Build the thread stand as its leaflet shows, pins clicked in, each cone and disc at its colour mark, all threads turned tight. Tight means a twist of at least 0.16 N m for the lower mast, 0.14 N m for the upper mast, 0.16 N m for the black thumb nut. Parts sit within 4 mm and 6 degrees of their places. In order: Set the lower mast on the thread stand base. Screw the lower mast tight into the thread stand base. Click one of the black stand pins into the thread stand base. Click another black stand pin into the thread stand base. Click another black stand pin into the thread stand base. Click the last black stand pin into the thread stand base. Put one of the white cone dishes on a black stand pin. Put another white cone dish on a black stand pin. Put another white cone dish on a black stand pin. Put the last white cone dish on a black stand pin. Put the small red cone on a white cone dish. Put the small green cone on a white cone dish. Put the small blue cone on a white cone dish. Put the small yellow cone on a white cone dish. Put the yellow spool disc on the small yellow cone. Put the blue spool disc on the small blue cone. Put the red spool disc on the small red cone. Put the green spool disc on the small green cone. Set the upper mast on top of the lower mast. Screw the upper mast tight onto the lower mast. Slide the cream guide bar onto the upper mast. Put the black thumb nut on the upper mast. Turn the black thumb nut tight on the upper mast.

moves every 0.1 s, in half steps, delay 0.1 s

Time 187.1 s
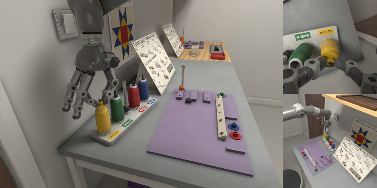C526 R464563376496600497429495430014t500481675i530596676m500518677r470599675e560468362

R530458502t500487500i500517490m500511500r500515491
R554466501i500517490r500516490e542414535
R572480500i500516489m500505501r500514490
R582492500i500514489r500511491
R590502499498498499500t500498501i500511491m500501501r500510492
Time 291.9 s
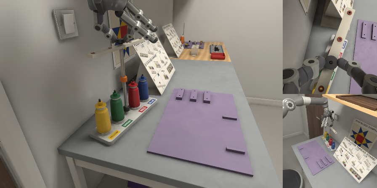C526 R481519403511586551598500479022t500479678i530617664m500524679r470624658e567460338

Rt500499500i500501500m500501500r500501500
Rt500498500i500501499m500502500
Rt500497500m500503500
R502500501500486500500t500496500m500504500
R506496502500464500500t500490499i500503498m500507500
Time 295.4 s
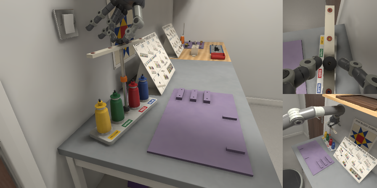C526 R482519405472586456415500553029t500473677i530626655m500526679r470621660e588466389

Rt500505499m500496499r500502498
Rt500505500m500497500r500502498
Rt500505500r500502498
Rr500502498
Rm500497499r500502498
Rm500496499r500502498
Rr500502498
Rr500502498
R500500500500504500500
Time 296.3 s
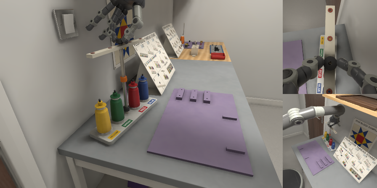C526 R482519405472586456415500553024t500476678i530626655m500524679r470616665e588466389

R500502500501522498500e537470511
R503500499500540500500
R503500497500546500500
R502500496500556500500
R502500496502566501500
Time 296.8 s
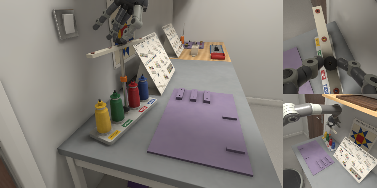C526 R482519405462586466435501576024t500476678i530626655m500524679r470614666e598456390

R505500493502572501500
R504500495502572501500
R502500496502570501500
R500500496500566500500r500502499
R500500494500564500500
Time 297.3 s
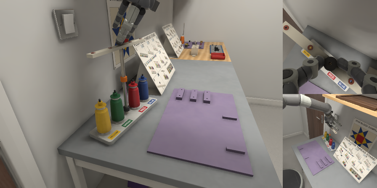C526 R483519404449586497496500600023t500477678i530626655m500524679r470614666e608436375

R500500496503562499500
R498500495503562499500r500502499
R498500495503564499500
R497498497503566499500r500502499
R495498496503566499500
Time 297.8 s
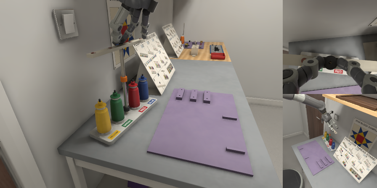C526 R483519404456586526553501585022t500477678i530626655m500523679r470616665e603430355

R494500498503572499500
R494500498503578499500
R493500497503580499500e423554461
R492500499501582498500
R493500501501576498500
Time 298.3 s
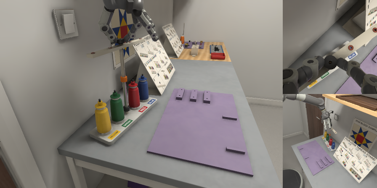C526 R482519403484586548596501529022t500477678i530626655m500523679r470617663e587438341

R495500502503564499500
R497500501503556499500
R497500501501538498500
hold
hold
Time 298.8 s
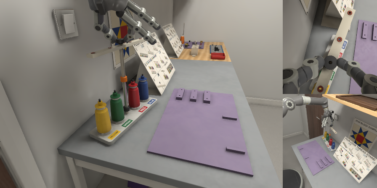C526 R481519403510586550598500480022t500477678i530626655m500523679r470617663e569458339

R503500499500500500500
hold
Rm500497499r500503497
Rt500501500m500499500r500502499
Rt500499500m500501500r500500501
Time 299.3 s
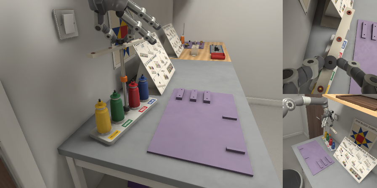C526 R481519403510586550598500479022t500477678i530626655m500523679r470618662e568459339

Rt500498500m500502500
Rt500497500m500503500
R502498501500484500500t500496500m500505500r500499501
R504498502500460500500t500491499i500499501m500506500r500504497
R507494499500446500500t500494498m500502499r500505496
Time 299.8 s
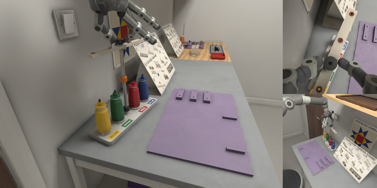C526 R481519403506586551599500489030t500474678i530626655m500527679r470617664e570457339

R507494499500434500500t500497498r500505496
R506498500497420501500t500500499i500499501m500498499r500505496
R508498501497416501500t500501499r500504496
R507496503499420502500e579444548
R505498504499424502500t500501500
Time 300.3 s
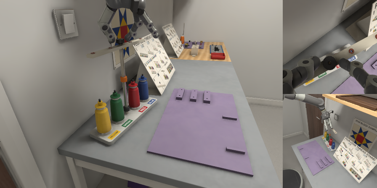C526 R482518403473586543584499555035t500469676i530625656m500528678r470623659e590436341

R504500506497428501500t500501500
R504500506497434501500r500501499
R502498505497436501500
R502498505497436501500
R501498509497436501500
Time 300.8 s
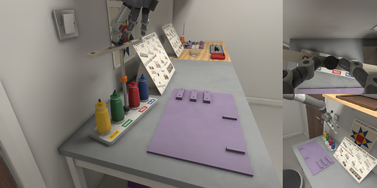C526 R483518403452586518533499594033t500470676i530625657m500527678r470624657e604430357

R501500509497436501500
R499502508497434501500e513542588
R499500508497434501500e507554592
R500498511496430500500
R498500510496426500500
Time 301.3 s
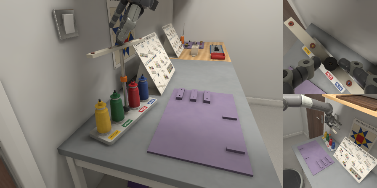C526 R482518404451586487472499596033t500471676i530625657m500527678r470625657e608438378

R497504507497428501500
R496504505497438501500
R498502504498448499500
R497502503499452497500
R497502503498462499500
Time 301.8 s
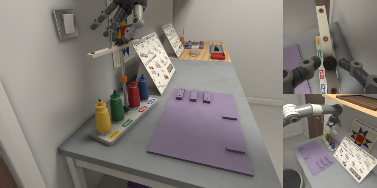C526 R482518405467586461423499563033t500471676i530625657m500527678r470625657e596458390

R497504501498482499500
hold
hold
hold
hold
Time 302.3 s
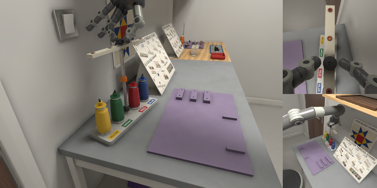C526 R482519405472586456415500553033t500471676i530625657m500527678r470625657e588467390

Rt500504501i500501499m500498501r500501499
Rt500503501
Rt500503501
Rt500505500m500496500
Rt500505499m500496499
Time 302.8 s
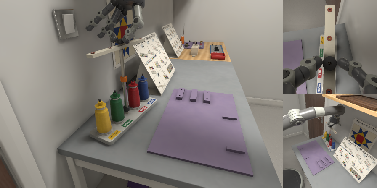C526 R482519405473586456415500553029t500473677i530626656m500526679r470625656e588467390

Rt500505499m500496499
Rt500505500m500496499
Rm500496499
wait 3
R500500500500518500500
R501500498500540500500
R506498496500548500500
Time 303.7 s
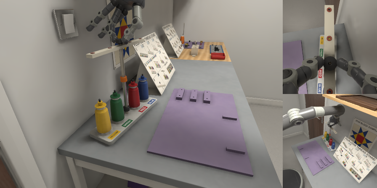C526 R482519405471586458418500558024t500476678i530626656m500523679r470625656e591464390

R503500497502554501500
R502500496502566501500
R502498494502572501500
R502500494500572500500
R500500494499570502500
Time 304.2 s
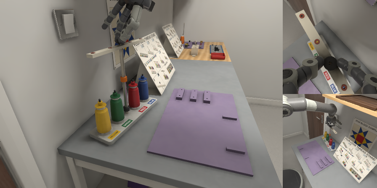C526 R483519405453586481462500593024t500476678i530626656m500524679r470625656e606443383

R500500494502566501500
R500500496503564499500
R498500495503562499500
R498500495503562499500
R498500495501562498500
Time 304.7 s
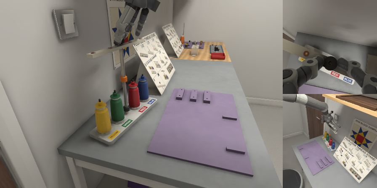C526 R483519404450586512524501597024t500476678i530626656m500524679r470625656e606431363

R498500495503564499500
R497500497503568499500
R495500496503572499500
R493500497503576499500
R493500497503580499500
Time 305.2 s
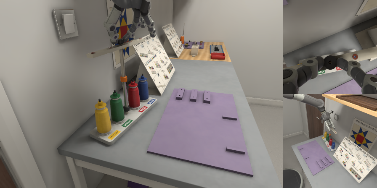C526 R482519403467586539577501564023t500476678i530626656m500523679r470626656e595432345

R494500500503582499500
R494500500501576498500
R494500500502566496500
R495500502502558496500
R497502501503540499500
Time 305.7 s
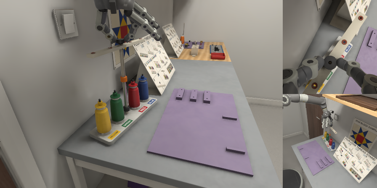C526 R481519403501586551600500498023t500477678i530626656m500523679r470626656e574450337

R500502500500518500500
R503500499500504500500
hold
hold
Rt500501500m500499500
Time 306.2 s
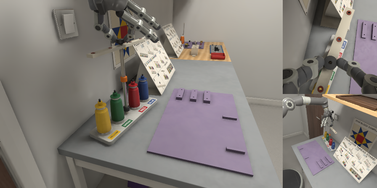C526 R481519403510586551598500479022t500477678i530626656m500523679r470626656e568459338

Rt500499500m500501500
Rt500498500m500502500
Rt500497500m500503500
R502500501500486500500t500496500m500504500
R504498502500462500500t500492499m500506500
R506494500500446500500t500495498i500499501m500502499r500499501
R507494499500436500500
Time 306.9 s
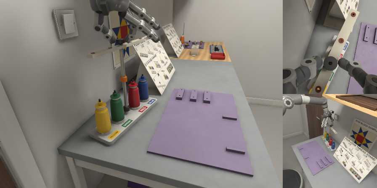C526 R481519404504586552600500493032t500472678i530626656m500527679r470626656e572453337

R506498500498422499500t500500499e586414523
R506498500497414501500
R507496503498416504500t500501500
R506498502499420502500
R504498502497426501500
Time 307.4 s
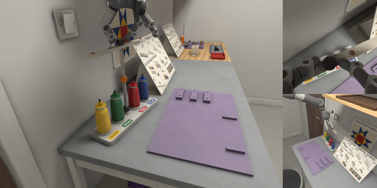C526 R482518404469586542580499560035t500470676i530625657m500528678r470625657e593433343

R502498505497434501500
R503498508497436501500
R502500505497436501500
R501498507497438501500
R501498509497436501500e522528583
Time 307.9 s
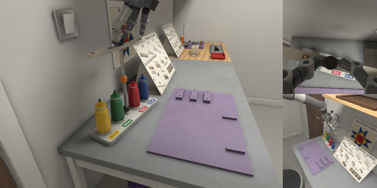C526 R483518404451586515528499596034t500470676i530625657m500528678r470625657e605430359

R499500508497432501500e514540590
R499500508497432501500e506550589
R499498508497430501500e491562583
R499500508497426501500
R496502509497428501500
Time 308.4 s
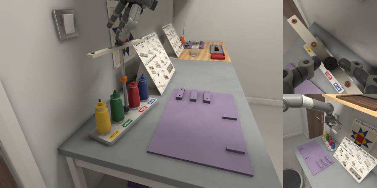C526 R483518404452586483465499594034t500470676i530625657m500528678r470625657e606441381

R495504507498438499500
R497504503498448499500
R497502501498452499500
R497502503498462499500
R497502501498480499500
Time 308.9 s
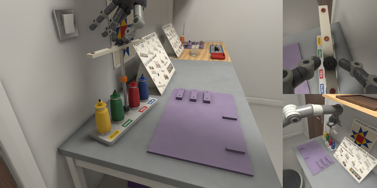C526 R482518405469586459420499560034t500470676i530625657m500528678r470625657e593461390

hold
hold
hold
Rt500503501i500501499m500498501r500501499
hold
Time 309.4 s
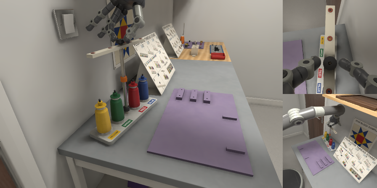C526 R482519405473586456415500553034t500470676i530625657m500528678r470625657e588466389

Rt500504501
Rt500505500m500497500
Rt500505500m500497500
Rt500506499m500496500r500500501
Rt500506499m500496500
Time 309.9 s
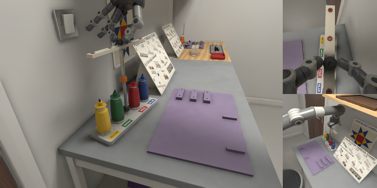C526 R482519405473586456415500553026t500475677i530626656m500525679r470625656e588466389

Rt500506499m500496499
Rm500495499r500501499
Rr500501499
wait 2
R500500500500520500500
R503500499500540500500e563438511
R505500498500548500500
R502500496500556500500
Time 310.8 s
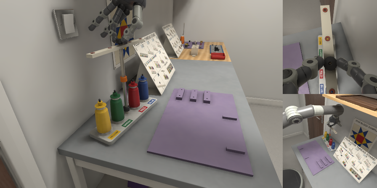C526 R482519405467586461424500565023t500477677i530626656m500524679r470626655e595460390

R502500496502566501500
R504500495502570501500
R502500494500572500500
R500500496500570500500
R500500496502566501500
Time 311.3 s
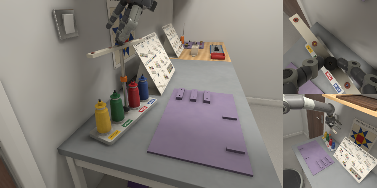C526 R483519404450586487475501597023t500477677i530626656m500524679r470626655e607440380

R500502496502564501500
R500502496501564498500
R500502496501562498500
R498502495503562499500
R498500495503566499500
